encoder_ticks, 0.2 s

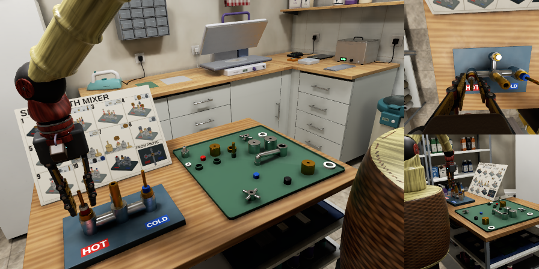R joints -46 51 16 63 0 49 50, 550 537 113, 0 0 -100, -8 -100 0, 30. Torso joints 371. Base. Camera -20 533 486, 78 -46 -42, -54 -84 -7
1527,2629,2233,2762,2052,2611,2618,30,371,0,0,2048

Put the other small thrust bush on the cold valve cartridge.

1528,2612,2229,2769,2052,2625,2618,48,371,0,0,2048
